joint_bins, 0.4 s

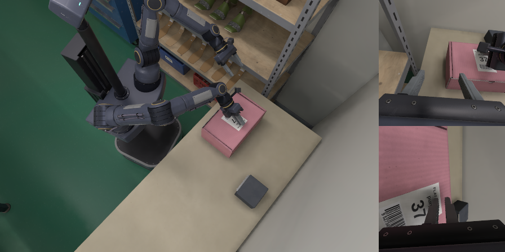R joints -25 69 26 64 84 -66 6, 656 95 149, 73 -19 -66, 64 -17 75, 12. L joints -30 12 -58 114 75 30 73, 521 321 236, 78 -22 -59, -27 -96 1, 70. Torso joints 542. Base. Camera 665 -431 1329, -19 31 -93, 90 44 -3

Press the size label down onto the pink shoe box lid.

124 117 131 141 132 120 133 30 127 127 128 129 127 127 128 162 128 128 128 128
